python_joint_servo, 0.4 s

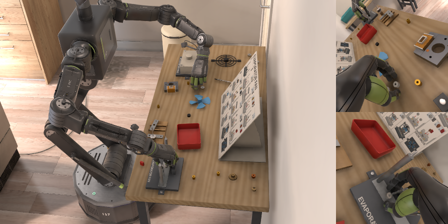R joints 83 86 -103 86 118 -40 -47, 439 -491 889, 0 0 -100, 86 50 0, 23, tips 15 28 125, 24 67 125, 6 66 125, -10 40 66, -21 39 59. L joints 71 28 -81 74 107 -66 -63, 504 55 881, -1 0 -100, 16 99 0, 26, tips 15 -27 124, 24 -67 125, 7 -67 125, -10 -40 66, -21 -39 60. Torso joints 437. Base. Camera 726 -1643 2193, -17 74 -65, 98 16 -7
right.servo_j([1.455, 1.507, -1.805, 1.509, 2.066, -0.704, -0.817])
right.gripper.move(0.023)
right.move_thumb(0.015, 0.028, 0.125)
right.move_index(0.024, 0.067, 0.125)
right.move_middle(0.006, 0.066, 0.125)
right.move_ring(-0.010, 0.040, 0.066)
right.move_little(-0.021, 0.039, 0.059)
left.servo_j([1.247, 0.488, -1.415, 1.288, 1.869, -1.145, -1.096])
left.gripper.move(0.026)
left.move_thumb(0.015, -0.027, 0.124)
left.move_index(0.024, -0.067, 0.125)
left.move_middle(0.007, -0.067, 0.125)
left.move_ring(-0.010, -0.040, 0.066)
left.move_little(-0.021, -0.039, 0.060)
torso.move(0.437)
base.move(0.000, 0.000, 0.000)

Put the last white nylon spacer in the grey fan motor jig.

right.move_index(0.023, 0.065, 0.125)
right.move_little(-0.021, 0.039, 0.060)
left.servo_j([1.236, 0.484, -1.416, 1.279, 1.863, -1.139, -1.106])
left.gripper.move(0.024)
left.move_thumb(0.015, -0.029, 0.124)
left.move_index(0.024, -0.065, 0.125)
left.move_middle(0.007, -0.065, 0.125)
